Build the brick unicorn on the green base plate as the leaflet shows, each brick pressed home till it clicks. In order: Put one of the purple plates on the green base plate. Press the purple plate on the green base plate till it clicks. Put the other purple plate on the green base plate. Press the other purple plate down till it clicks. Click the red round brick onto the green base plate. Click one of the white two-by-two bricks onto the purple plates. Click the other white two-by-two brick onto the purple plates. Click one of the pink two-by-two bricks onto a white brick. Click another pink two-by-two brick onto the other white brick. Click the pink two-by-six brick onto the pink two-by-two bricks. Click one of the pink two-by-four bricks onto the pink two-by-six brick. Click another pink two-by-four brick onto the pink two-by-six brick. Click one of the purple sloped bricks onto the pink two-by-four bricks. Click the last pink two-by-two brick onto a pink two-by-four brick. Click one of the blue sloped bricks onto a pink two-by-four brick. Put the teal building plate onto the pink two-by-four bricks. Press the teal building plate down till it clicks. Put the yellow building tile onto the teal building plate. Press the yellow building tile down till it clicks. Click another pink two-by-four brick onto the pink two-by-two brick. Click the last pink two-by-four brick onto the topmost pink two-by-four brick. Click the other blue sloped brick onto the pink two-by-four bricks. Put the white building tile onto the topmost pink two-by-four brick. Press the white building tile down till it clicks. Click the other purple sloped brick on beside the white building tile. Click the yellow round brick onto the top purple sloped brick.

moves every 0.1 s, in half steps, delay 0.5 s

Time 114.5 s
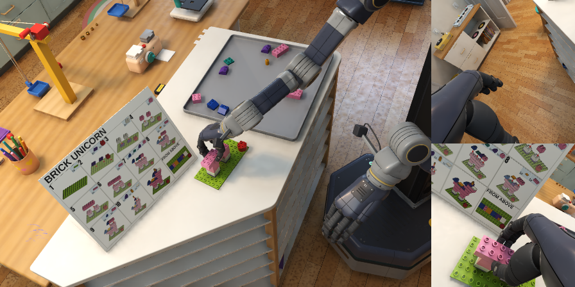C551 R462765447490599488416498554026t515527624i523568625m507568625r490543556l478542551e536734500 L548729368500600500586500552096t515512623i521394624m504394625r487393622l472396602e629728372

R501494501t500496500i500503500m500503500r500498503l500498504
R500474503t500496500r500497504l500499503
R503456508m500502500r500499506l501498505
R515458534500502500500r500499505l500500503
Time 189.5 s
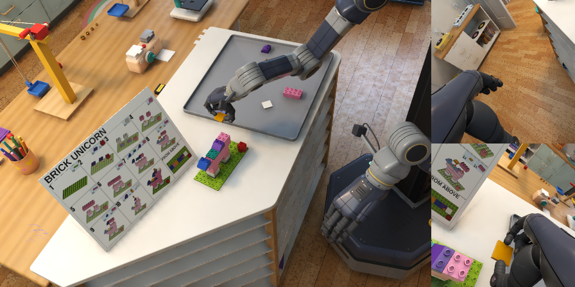C551 R468756475496600495417500556016t517525607i517567608m507545563r490542556l478542551e540741518 L548729369500600500586500551096t515512623i521394624m504394625r487393622l472396602e629728372

R498524465497498500500
R501528490
R503520503499500501500
hold
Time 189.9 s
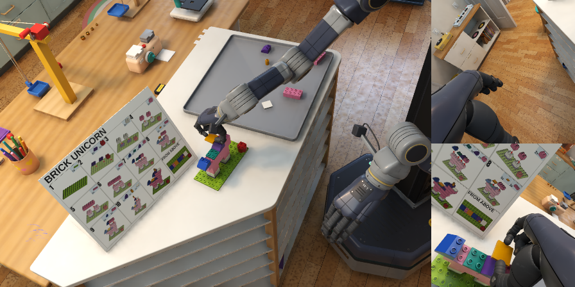C551 R463757454495600494416499555016t517525607i517567608m507545563r490542556l478542551e532731505 L548729368500600500586500552096t515512623i521394624m504394625r487393622l472396602e629728372

hold
hold
hold
hold
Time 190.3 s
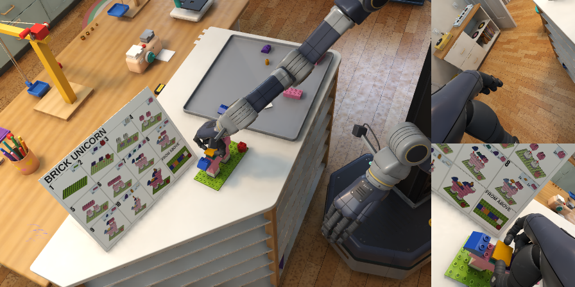C551 R462762447496600493416500554016t517525607i517567608m507545563r490542556l478542551e531729499 L548729368500600500586500551096t515512623i521394624m504394625r487393622l472396602e629728372

hold
R503496503
hold
R501498501
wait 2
R503500503499498504500
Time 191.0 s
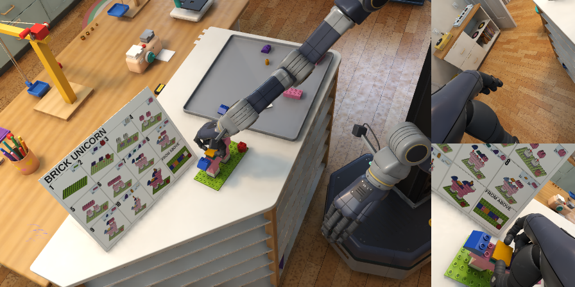C551 R462762447495600493416500554016t517525607i517567608m507545563r490542556l478542551e532729499 L548729368500600500586500551096t515512623i521394624m504394625r487393622l472396602e629728372

R503502503499496507500
R503504503
R501506504500498503500
R501506504
R501504504
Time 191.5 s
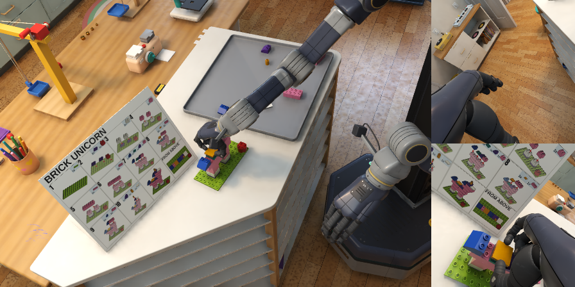C551 R462762447495600493416500554016t517525607i517567608m507545563r490542556l478542551e532729499 L548729368500600500586500551096t515512623i521394624m504394625r487393622l472396602e629728372

R503504503
hold
hold
R504502504
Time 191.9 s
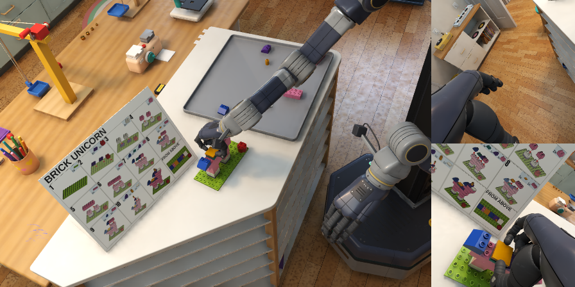C551 R462763447492599492415497552016t517525607i517567608m507545563r490542556l478542551e533731501 L548729368500600500586500551096t515512623i521394624m504394625r487393622l472396602e629728372

hold
hold
hold
Rt500502499i501496498
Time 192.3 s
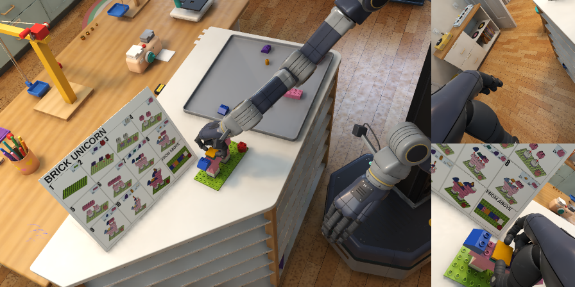C551 R462763447491599492415496552016t517525606i517568608m507545563r490542556l478542551e533732501 L548729368500600500586500551096t515512623i521394624m504394625r487393622l472396602e629728372

Rt499500500i500499500
Rt500498500i500501500
Rt499497500i499503500
Rt499496500i499504500
Rt500496500i500504500
Rt500498500i500503500m500499504r500498502l500499501
Rm500499506r500498506l501498505
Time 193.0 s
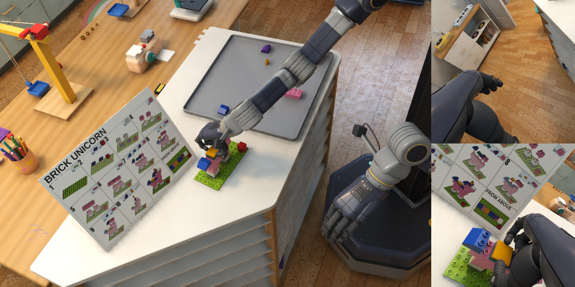C551 R463764448491599492415497552016t518525606i518568608m507545563r490542556l478542551e533732501 L548729368500600500586500551096t515512623i521394624m504394625r487393622l472396602e629728372

Rm500500506l500499504
Rm500500506l500499503
Rm500499505r500500502l500500502
R501496504m500499504r500500502
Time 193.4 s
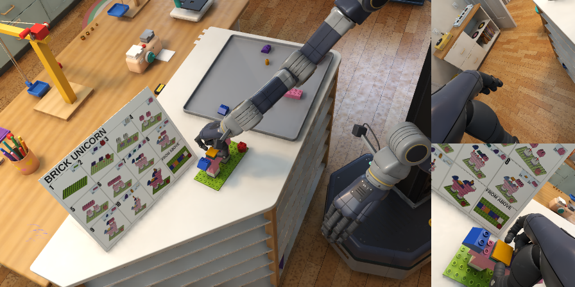C551 R463764448492599493415497552023t517521606i517572608m507545563r490542556l478542551e534732501 L548729368500600500586500551096t515512623i521394624m504394625r487393622l472396602e629728372

Rr500500502l501500502
R501496501r500500502
R501492501506500497500r500500502l500500502
R501484501517502494500r500500502
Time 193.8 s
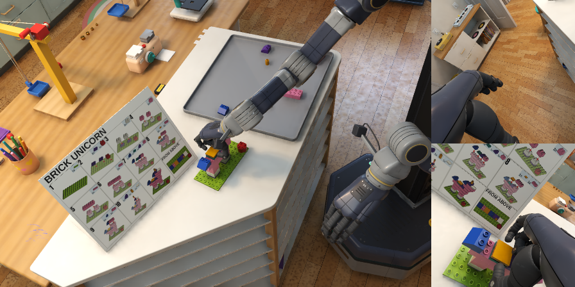C551 R463764448492599493415497552024t517520606i517573608m507544570r490540562l478540555e534732501 L548729368500600500586500551096t515512623i521394624m504394625r487393622l472396602e629728372

R500482500518504493500l500500501
R500490500510502496500
hold
R503498503
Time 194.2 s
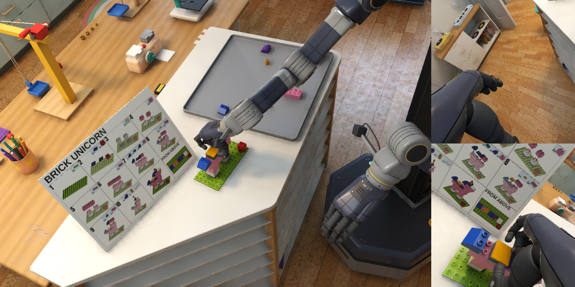C551 R463763448491599493415497552023t517520606i517573608m507543574r490540564l479540558e534732502 L548729368500600500586500551096t515512623i521394624m504394625r487393622l472396602e629728372

Rt501509500i501491500
Rt500512500i501488500
Rt500511500i501489500
hold
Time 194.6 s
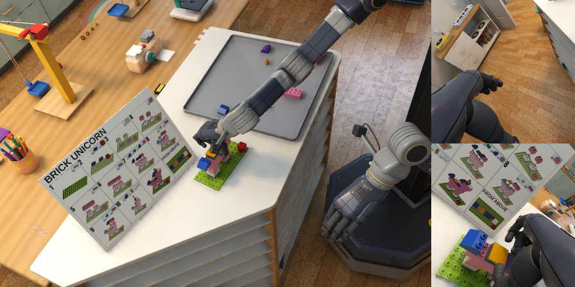C551 R463761448496600503416495553023t517520606i517573608m507543574r490540566l478540559e531727497 L548729368500600500586500552096t515512623i521394624m504394625r487393622l472396602e629728372

Rt500495499i500499499
Rt500494500i500499500
Rt501500500
Rt500503500
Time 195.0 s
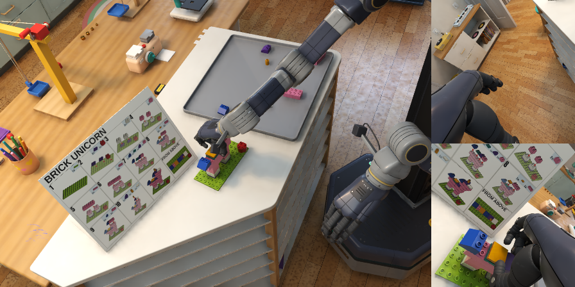C551 R463761448496600503416495553012t517527607i518566608m507543574r490540566l478540559e531728497 L548729369500600500586500551096t515512623i521394624m504394625r487393622l472396602e629728372

Rt500505500
Rt500501499i500499499
Rt500503498i500496498m500500498r500500498l501500499
Rt500499500i500499500m500500501r501500500l501500500
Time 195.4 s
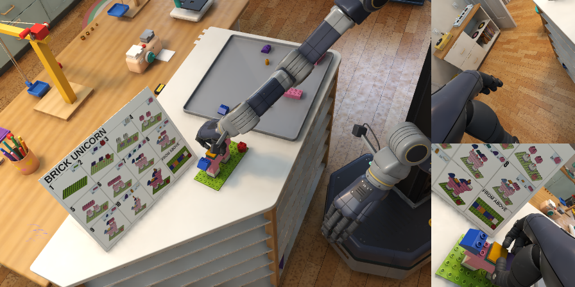C551 R463761448496600503416495553009t517528606i518561608m507543574r490540566l478540559e531728497 L548729368500600500586500551096t515512623i521394624m504394625r487393622l472396602e629728372

Rt500502499i500498499m499500500r500500499l501500500
Rt500500501i500502501m500500501r500500501l500499501
Rm500500501
R501500501t500504501i500496501
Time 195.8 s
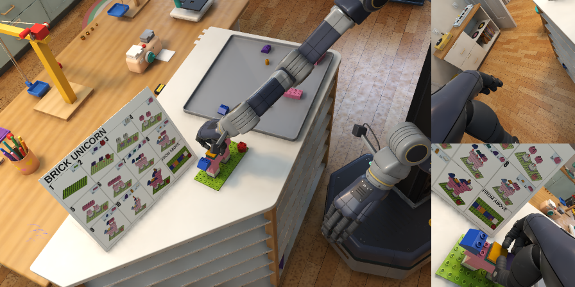C551 R463761448496600503416495553005t518532606i518560608m507543574r490540566l478540559e531728497 L548729368500600500586500551096t515512623i521394624m504394625r487393622l472396602e629728372

R501504501
R501506501t500504500i501495500
R500506503t500503500i501495500
R500506503
R501510501t500502500
